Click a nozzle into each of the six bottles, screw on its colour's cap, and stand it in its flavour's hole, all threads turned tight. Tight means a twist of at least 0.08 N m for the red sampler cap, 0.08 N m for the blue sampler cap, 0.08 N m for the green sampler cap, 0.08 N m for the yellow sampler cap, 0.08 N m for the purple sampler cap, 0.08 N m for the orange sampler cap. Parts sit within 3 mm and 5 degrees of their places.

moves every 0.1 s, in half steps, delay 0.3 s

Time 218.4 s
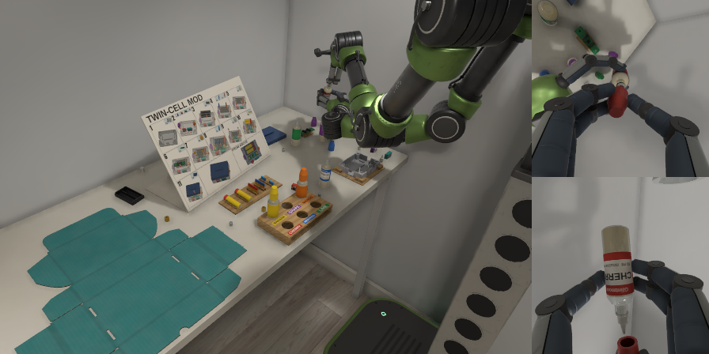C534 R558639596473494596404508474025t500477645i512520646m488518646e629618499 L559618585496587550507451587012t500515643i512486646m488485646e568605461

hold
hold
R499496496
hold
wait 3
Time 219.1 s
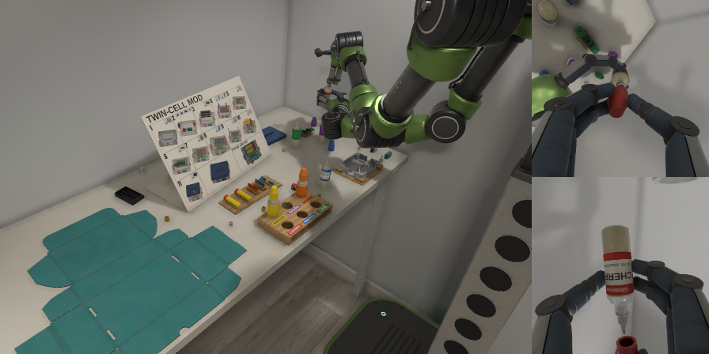C534 R558638596473494596404508474025t500477645i512520646m488518646e629618499 L559618585496587550507451587012t500515643i512486646m488485646e568605460

L500508508490500501500
L500516518482498500500
L500526524479498500500
Rt500516495i500490497 L500532521
L499530517
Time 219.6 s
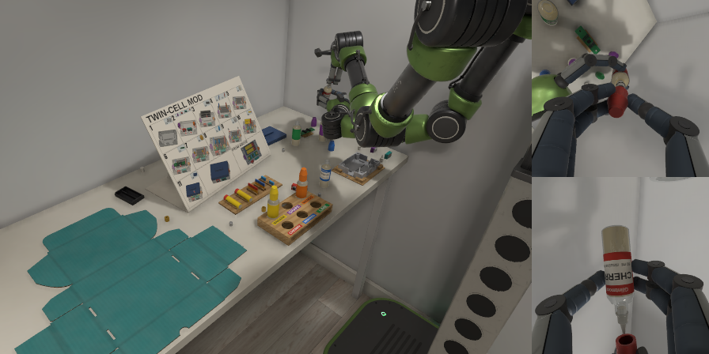C534 R558638595473494596404508474025t500477645i512520646m488518646e629618499 L559619586496588548507452588012t500515643i512486646m488485646e568605461

L499524511
L498516507
L500510503501504501500
R500498497501498499500 L500506500501518510500
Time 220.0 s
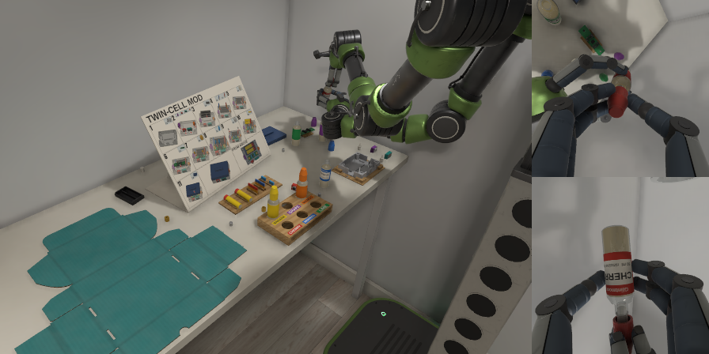C534 R558638596473495596404508474025t500477645i512520646m488518646e629618499 L559624590495591541507460591012t500515643i512486646m488485646e568601467

R501498499500496497500 L501502499499538520500
R501498499502494496500 L501502499495566537500
R503498497500490494500 L503500497493592549500
R503498497502488493500 L504500496493614561500
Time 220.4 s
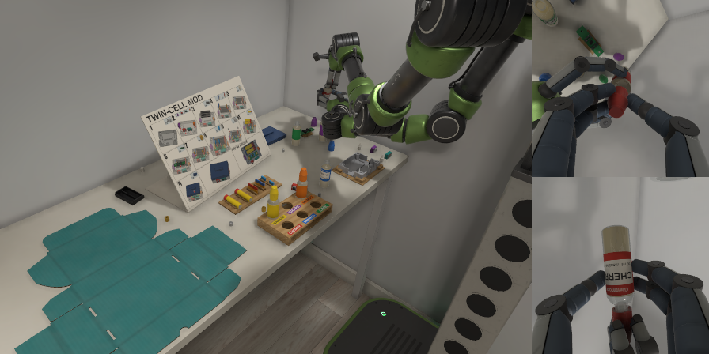C534 R558638596473494596404509474025t500477645i512520646m488518646e630618499 L559626591495591541511460591012t500515643i512486646m488485646e568600467

R503498497502486493500 L504500496494628568500
R503496497502484493500 L504498496494636570500
R503496497500484492500 L504498496493640573500
R503496497500484492500 L503500494491640573500
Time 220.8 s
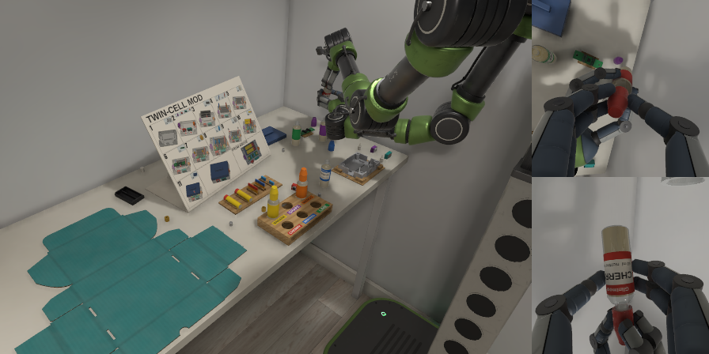C534 R558639596468495595406512469025t500477645i512520646m488519646e632619498 L559626590490591540560473575012t500515643i512486646m488485646e566598470

R503496497500484492500 L502500493491640573500
R503498497500484492500 L500500492489640574500
R503496497503484492500 L500500492489640574500
R503496497503484492500 L498500491489640574500
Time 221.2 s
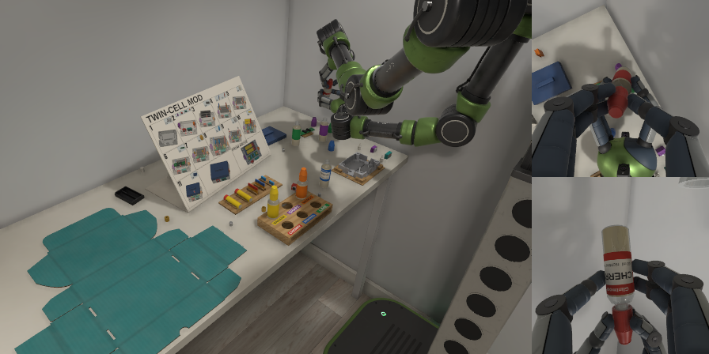C534 R558638596460496592409516461025t500477645i512520646m488519646e636620496 L559626591486588546599507515012t500515643i512486646m488485646e563591477

R502498496503484492500 L498500491488640576500
R502498496500484492500 L498500491488640576500
R502498496500484492500 L496500493489638577500
R503496497500484492500 L496500493489638577500
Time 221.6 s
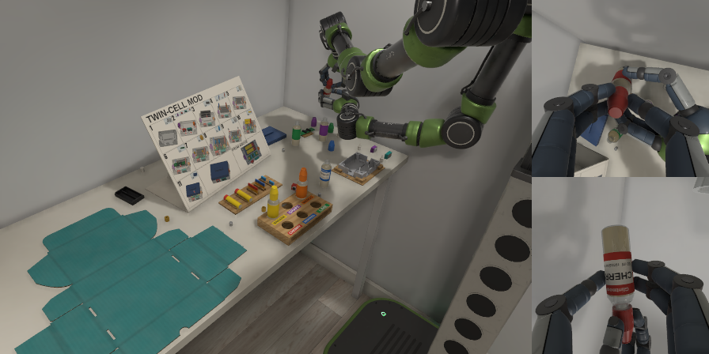C534 R558638596453498588414520454025t500477645i512520646m488519646e640620494 L559627590488585552573543447012t500515643i512486646m488485646e564582484

R503496497502484493500 L496498496489638577500
R503496497502484493500 L496498496489638577500
R502498496502484493500 L496498496489638577500
R502498496502484490500 L494498497490638576500
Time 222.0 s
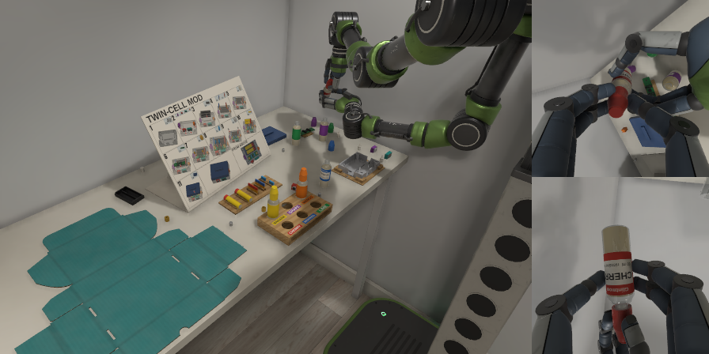C534 R558638596445500584419524447025t500477645i512520646m488519646e643621493 L559627590494584555499555416012t500515643i512486646m488485646e568577488

R500496497502484490500 L496496498492638577500
R500496497502484490500 L496496498492638577500
R500496497500484492500 L499496499492638577500
R503496497502486493500 L500496500492638577500
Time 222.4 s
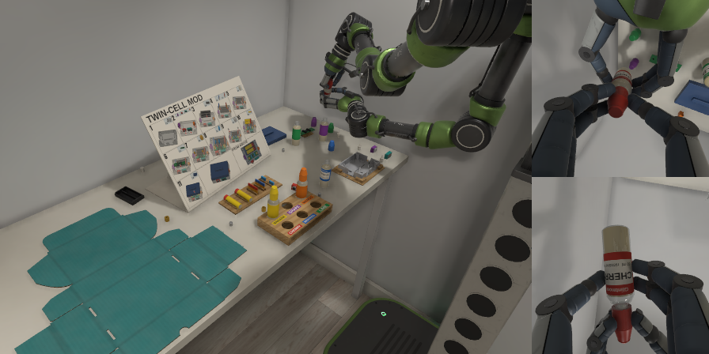C534 R558638596438502579425527440025t500477645i512520646m488519646e646621491 L558627590500585553425535444012t500515643i512486646m488485646e572582485

R501498499502484493500 L500498500492638577500
R501498499503484492500 L500498500492638577500
R500498497502484490500 L500498500493638576500
R500496497500486492500 L500496500495628572500
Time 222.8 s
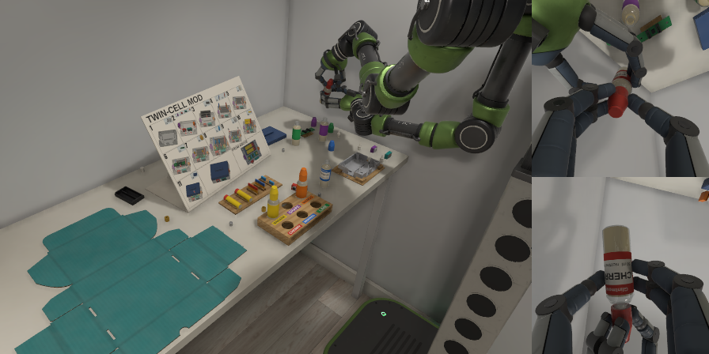C534 R558638596432504574431531435025t500477645i512520646m488518646e648621489 L558627590503588547401498511012t500515643i512486646m488485646e574591478

R500496497502488493500 L500496500498616564500
R501496499500490494500 L500496500499594552500
R501496499502492496500 L500496500499572538500
L500496500500544524500
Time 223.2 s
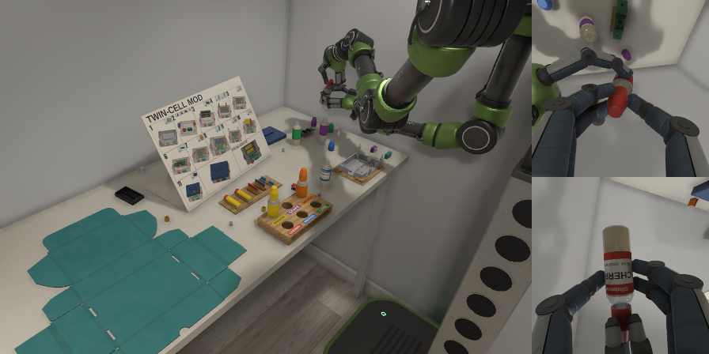C534 R558639596427507568438534429025t500477645i512520646m488518646e650621488 L558627591500591542440467573012t500515643i512486646m488485646e572598470

L499496499501524513500
hold
hold
hold
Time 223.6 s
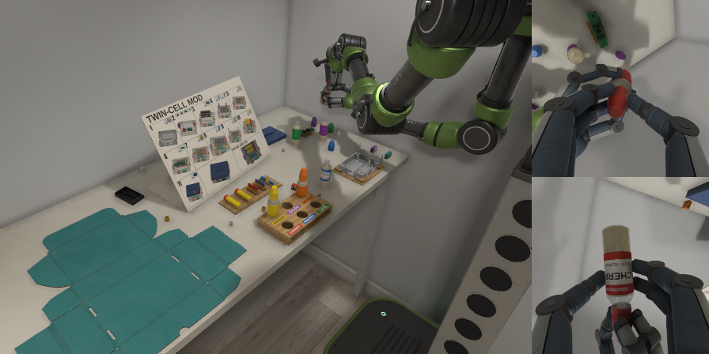C534 R558638596424508565442536427025t500477645i512520646m488518646e651621487 L558626591497591542478459588012t500515643i512486646m488485646e570600468

hold
L500498497499498499500t500489496i500510496m500512495
L500498497500494497500t500496499i500504499m500504499
R500498497500502500500 L500498497503480492500t500501500i500499500m500499500
R500498497500504503500 L500498494508462482500t500502500i500498500m500498500
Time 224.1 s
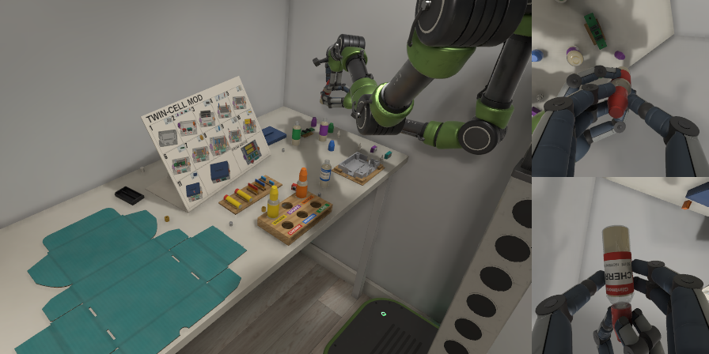C534 R558638596424509565442536427025t500477645i512520646m488518646e651621487 L558626591497591542481458589012t500515643i512486646m488485646e569600467

R499498496500508503500 L502500493510434469500t500503500i500497500m500497500
R499498496500510506500 L500500492512412457500t500504500i500496500m500496500
R499498496500512506500 L499500493513388448500t500506500i500494500m500495500
R499498496500512508500 L500498494514374441500t500507501
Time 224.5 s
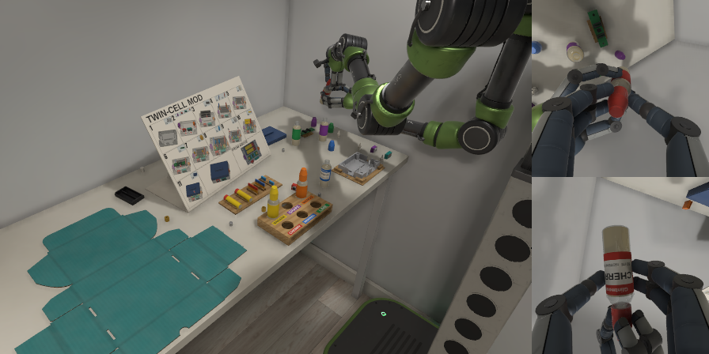C534 R558638596425508565441535428025t500477645i512520646m488518646e651621487 L558626591497590543468459585017t500517644i512484646m488483646e570600467

R500498497500514508500 L500494497513362437500t500505501
R499498496500514508500 L500494497512360433500t500502501i500498500m500498500
R499498496498514507500 L499494496511358428500i500499501
R499498496500514506500 L500496494509358427500
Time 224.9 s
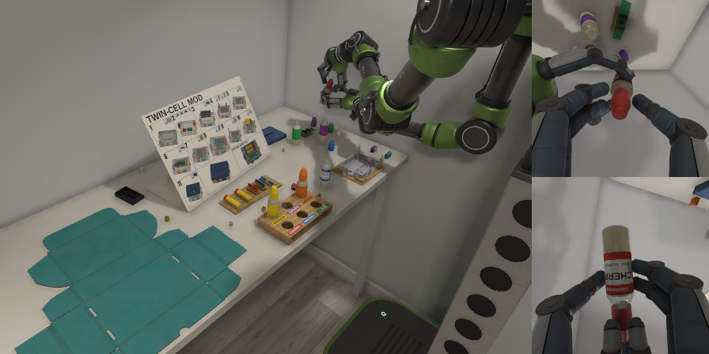C534 R558638596429506570435533431025t500477645i512520646m488518646e650621488 L559627590497589546419471550028t500524645i512478646m488478646e574599470

R499498496500514506500 L500496494508360425500
R499498496501514507500 L500496494507360427500
R499498496500514508500 L500496494507360427500
R499498496500514508500 L502496493505360425500
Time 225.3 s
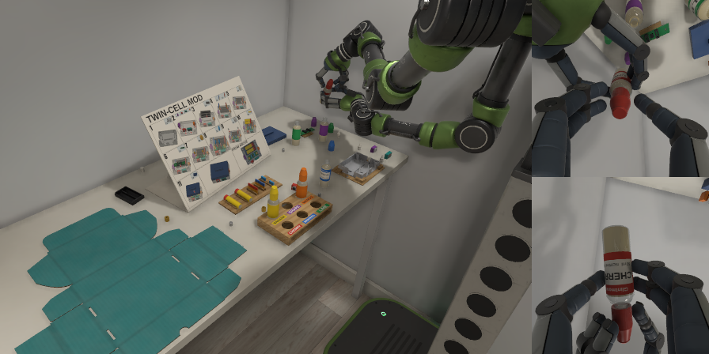C534 R558638596434504575429530436025t500477645i512520646m488518646e648621489 L559627590496588548402507479031t500525645i512477647m488477646e576589479

R499498496500514508500 L502496493505362425500
R499498496500514508500 L502496493505362425500
R497496497500516508500 L500496494507362424500
R497496497500516508500 L502496496507362424500
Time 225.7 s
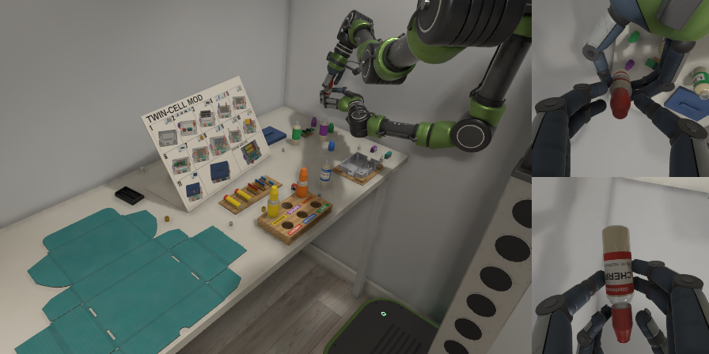C534 R558638596440501580423527442025t500477645i512520646m488518646e646621491 L559627590495587549451540423031t500525645i512477647m488476646e573575489

R499498496498514507500 L500496497508362423500
R499498496498514507500 L500496497508362423500
R500498497498514507500 L500496497508362423500
R499498496500514508500 L500496497508362423500
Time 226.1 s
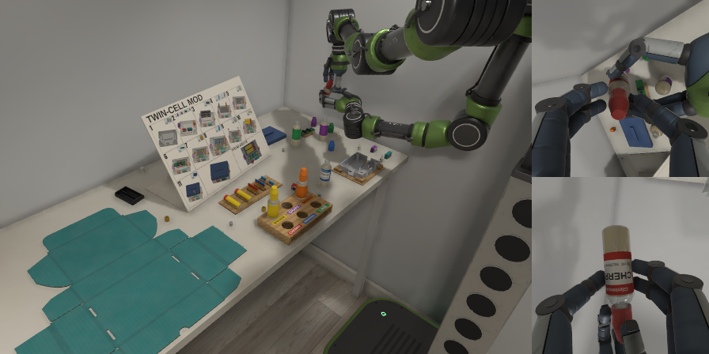C534 R558638596446499584418523448025t500477645i512520646m488518646e644621493 L560627590494588548531547418031t500525645i512477647m488476646e567570492

R499498496500514508500 L500496497510362424500
R499498496501514507500 L500496497510362424500
R497496497501514507500 L500496497511362423500
R497498497500514508500 L500496497511362423500
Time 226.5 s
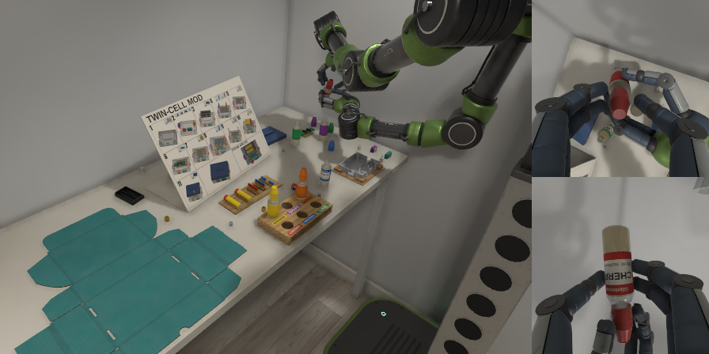C534 R558639596453498588413519454025t500477645i512520646m488518646e641621494 L559627591493588547591525467031t500525645i512477647m488476646e561579486

R499498499498516507500 L499496496511362423500
R500498497498516507500 L499496496511362423500
R500496497498514507500 L500496497511370428500
R499498496500512506500 L500496497512382435500
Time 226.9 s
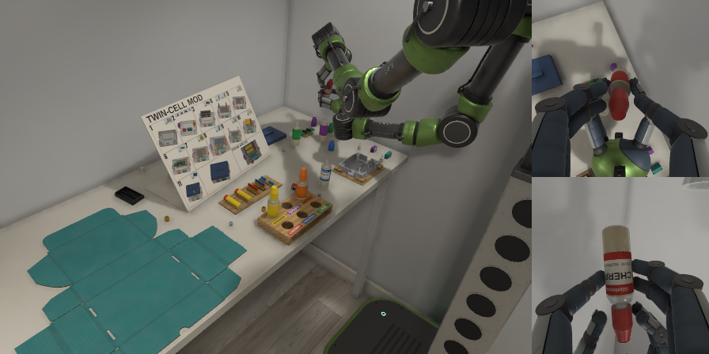C534 R558638596459496591409516461025t500477645i512520646m488518646e637620496 L559627591493588547591486539031t500525645i512477647m488476646e561592475

R497496497500510506500 L503494497511404447500
L501494499510426461500
R500498497500504503500 L504496499507454475500
L501496499
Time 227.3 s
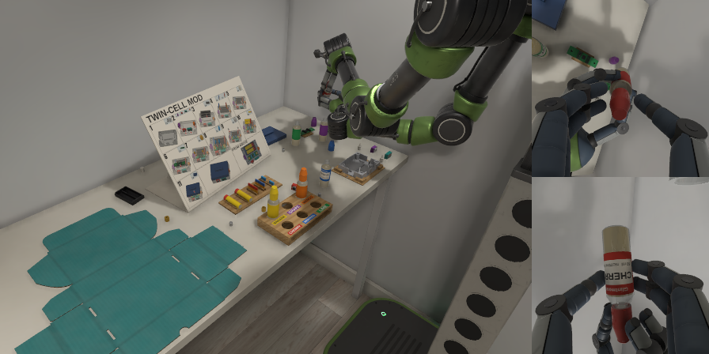C534 R558638596467495594406512467025t500477645i512520646m488518646e634619497 L558627591494589546537459584031t500525645i512477647m488476646e566601467

hold
hold
hold
hold
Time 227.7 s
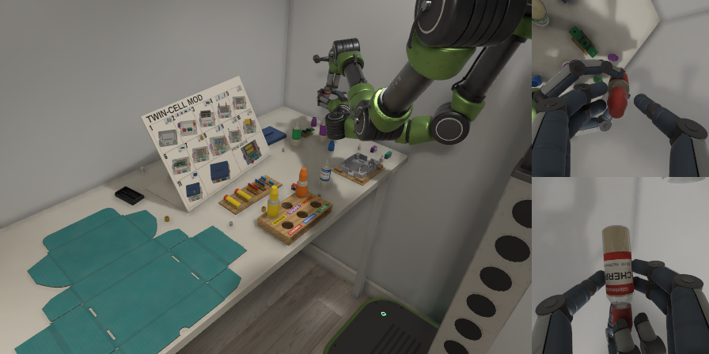C534 R558638596469495595405511470025t500477645i512520646m488518646e632619498 L559626591495588547508453588031t500525645i512477647m488476646e568603464

L502500496t500497500i500504499m500502500
Rt500521492i500487496m500483493 L500500494500502500500t500490500i500506499m500510500
Rm500482493 L500500494500504503500i500505500
Rt500522492i500486496 Lt500496500i500504500m500504500
L502498496500504503500i500504500
L502498496500508503500t500499500i500501500m500501500
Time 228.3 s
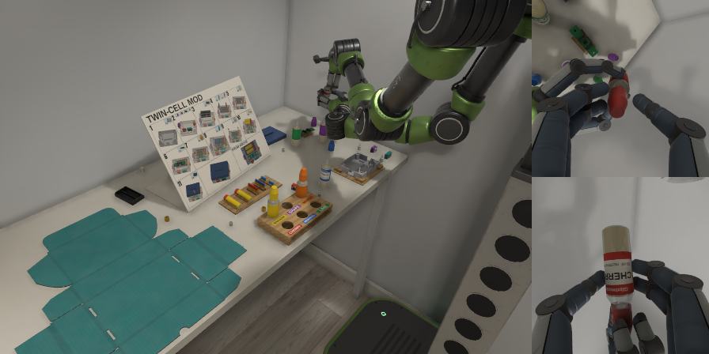C534 R558638596469495595405511470025t500477645i512520646m488518646e632619498 L559626591495588547508453588025t500522645i512480646m488479646e568603464

L500498497500518508500t500492497i500504498m500506498
R501498499501496499500 L500498497498534518500t500489496i500506497m500509497
R501498499502494496500 L501498499495560534500t500489496m500509497
R501498499500490494500 L503498497495586548500t500489496i500507498m500510497
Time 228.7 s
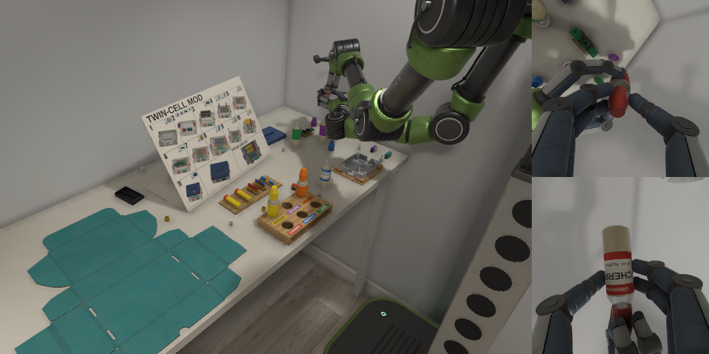C534 R558638596469495595405511470025t500477645i512520646m488518646e632619498 L559626591494588547510453588017t500518645i512484646m488483647e568603464

R503498497502488493500 L503498497494610559500t500487495i500509497m500512496
R503498497502486493500 L503496497492626566500t500485494i500510497m500513495
R503498497502486493500 L503498497494636570500t500483492i500511496m500515494
R501496499502486493500 L503496497492640572500t500481491i500512495m500516493
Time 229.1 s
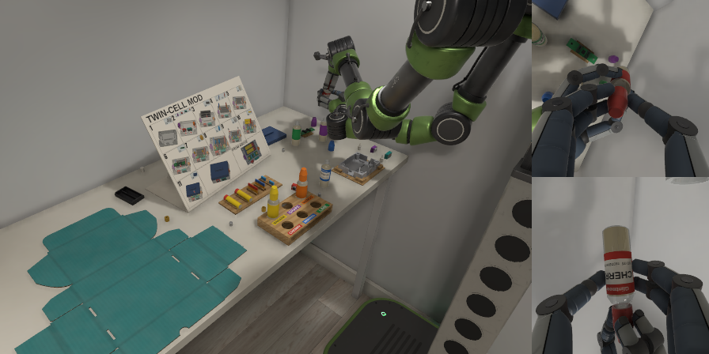C534 R558638596466495594406512467025t500478645i512520646m488519646e633619497 L559627590494588547538459583013t500515645i512485645m488484646e566601466

R501498499500486492500 L504496496492642572500
R503496497500486492500 L503496494491642573500
R503498497500486492500 L503496494491642573500t500482492
R503498497502484493500 L503498494489640574500t500484493i500510496m500514494
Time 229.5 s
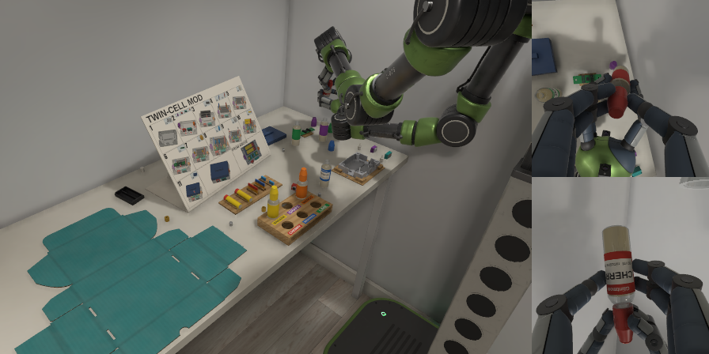C534 R558638596460496591409516461025t500478645i512520647m488519646e637620496 L559627590493588547591487538012t500514644i512486645m488484646e562594473

R503498497502484493500 L502498493488640573500t500488495i500507498m500511496
R502496496502484493500 L502498493488640573500t500486494i500509497m500513495
R502496496502486493500 L500496492488640573500t500484493i500510496m500515494
R502498496502486493500 L500496492489638574500t500482492i500512495m500517494
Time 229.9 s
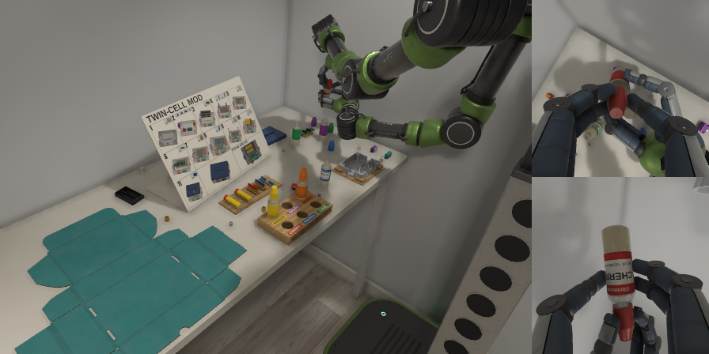C534 R558638596453498588413520454025t500478645i512520647m488519646e640621494 L559627590493587548591526466012t500514644i512486645m488485646e561582484

R500498497502486493500 L500498492490638576500
R500498497500486492500 L500498494490638576500
R501498499500484492500t500520492i500485494m500480492 L499496496489638577500
R501498499500484492500 L499496496489640577500
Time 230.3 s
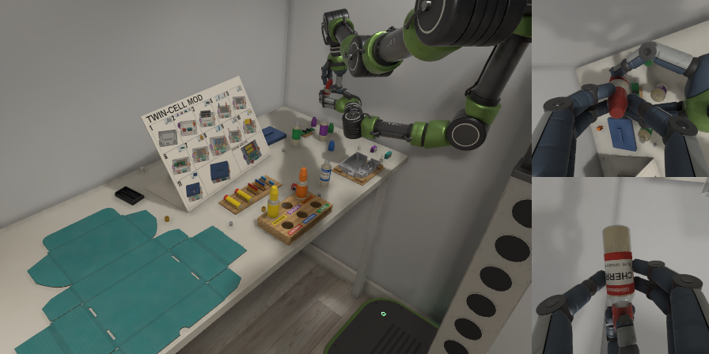C534 R558638596446499584418524448025t500478645i512520647m488519646e643621493 L559627590495588548530547417012t500514644i512486645m488484646e565571491

R501498499502486493500 L497496497490640579500
R500498497502486493500 L497496497492640577500
R500498497503486492500 L497496497493640579500
R501496499503486492500 L497494497493640579500
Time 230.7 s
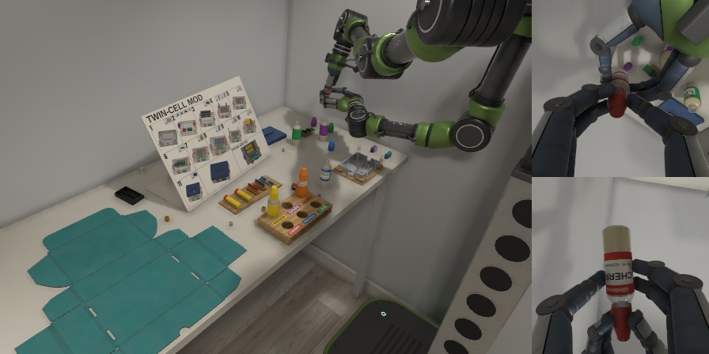C534 R558638596439502580424527441025t500477645i512520646m488518646e646621491 L559628590496588548450539423012t500514644i512486645m488484646e572574490

R501496499503486492500 L499494499495640578500
R501496499500486492500 L499494499495640578500
R501498499500486492500 L500496500495640578500
R501498499500486492500 L500494500496638576500
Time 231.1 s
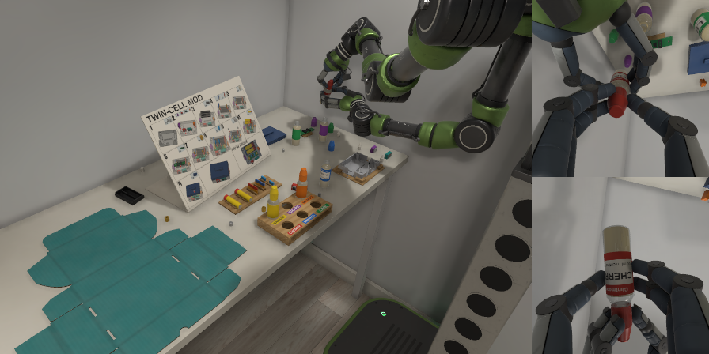C534 R558638596434504575429530436025t500477645i512520646m488518646e648621490 L558628590496588547402506480012t500514644i512486645m488485646e576586481

R501498499502486493500 L500494500498630572500
R501496499502488493500 L500494500498618564500
R500496500502490496500 L499492501502596552500
R500496500502492496500 L499492501502572538500
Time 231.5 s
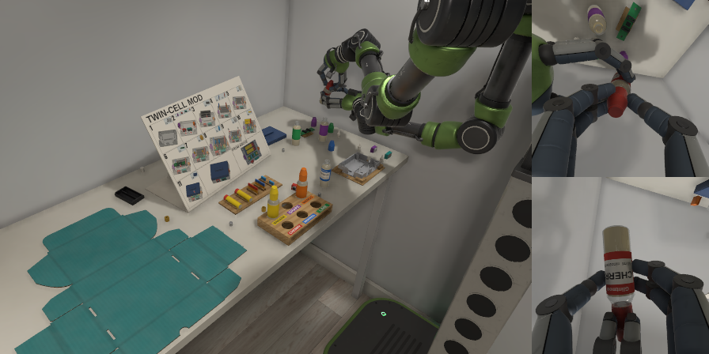C534 R558638596429506570436533431024t500478645i512520646m488518646e650621488 L558628590496589545419470551012t500514644i512486645m488485646e574597471

L499494499503546524500i500516494m500513494
L499494499
Li500518493m500509495
hold
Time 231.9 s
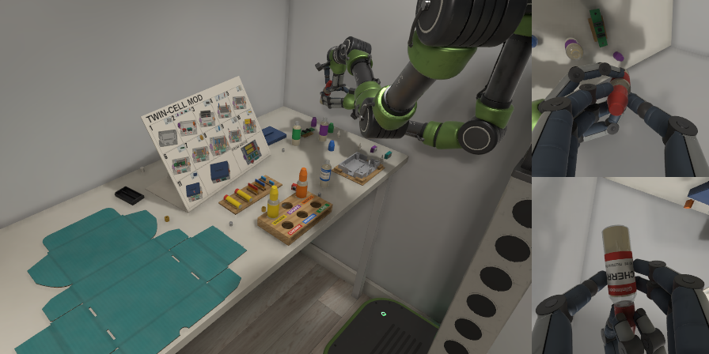C534 R558638596425508566441536428025t500479644i512521646m488520647e650621488 L558627591494589546469455584012t500514644i512483646m488487646e571602465

Rt500518494i500483494m500478491
L500496497503502500500
hold
hold
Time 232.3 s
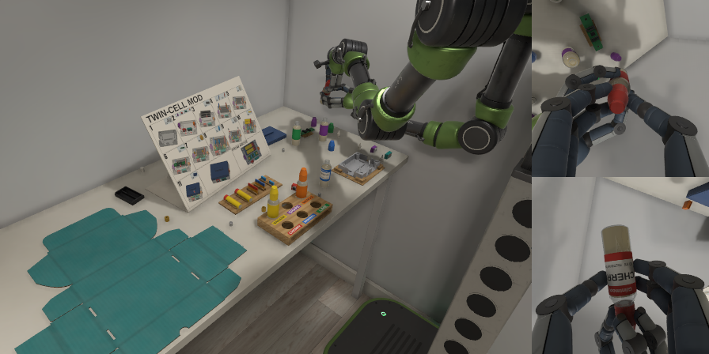C534 R558638596424508565442536427025t500479644i512521646m488520647e650621488 L558627591494588547480453586011t500514644i512483646m488489645e570602465

R502498496499500501500t500514496i500487496m500483494
R502498496497500503500t500505499i500496499m500494498 L500496497501502501500
Rt500499500i500501500m500501500 L500496497500504503500
R506498492497500503500t500498500i500502500m500502500
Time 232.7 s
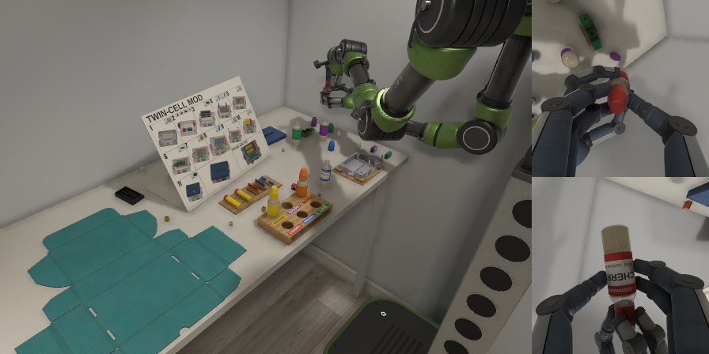C534 R558638596424508565442536427025t500479644i512521646m488520647e650621488 L558627591494588547481453586011t500514644i512483646m488489645e570603464

R533496471t500497500i500503500m500503500
R562492444t500496500i500504500m500503500 L499496493500500500500
R589488422501498499500t500489500i500509500m500512499 L496488474500496497500t500483492i500519492m500509497
R595486417503498497500t500491500i500508500m500510499 L490478450499490496500
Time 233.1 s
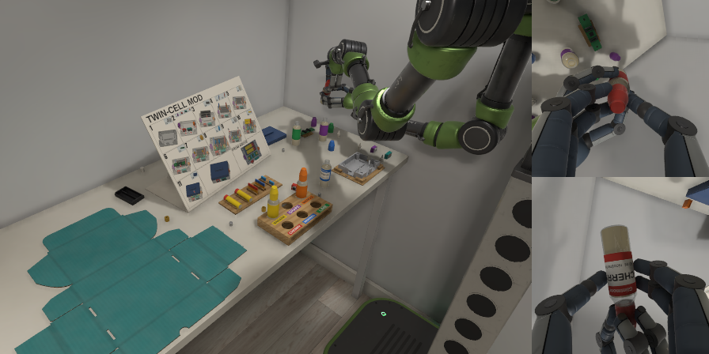C534 R558638596424508565441535427029t500477645i512523647m488523648e651621487 L558627591494588547482452586011t500514644i512483646m488489644e570603464

R573488434m500507499 L481466420497482494500
L470454395496476493500
L463448372495466491500
R500498497t500500501 L456444356493460490500
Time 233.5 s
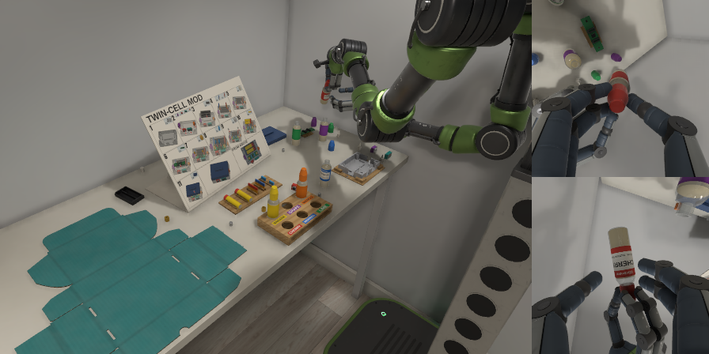C534 R569637587424509565442535427046t500468645i512530647m488531647e661620477 L558626589494588547481453586010t500514644i512482646m488490644e570604463

R484498512 L454446345492452488500
R469498528 L453452338491448487500m500507497
R445498547 L453462335491442484500
R427500563 L452472333490440482500
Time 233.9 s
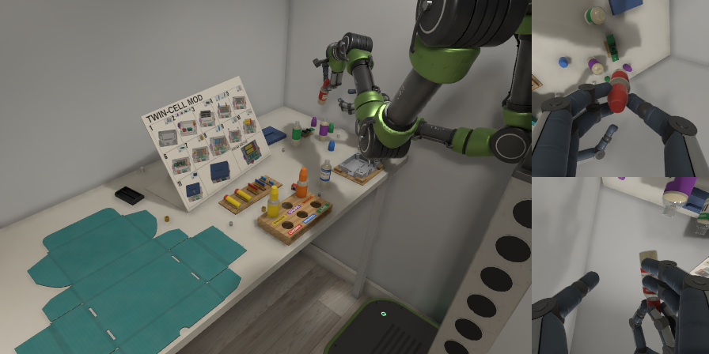C534 R574637582424509564442536427050t500466645i512533647m488533647e665618473 L553619571491589544466456583010t500514644i512482646m488490645e570610453

R416502574 L452484333490436482500
R414502578 L450492332488434481500
R426502567 L450496332487432482500
R442498552 L452496330487430482500i500520491
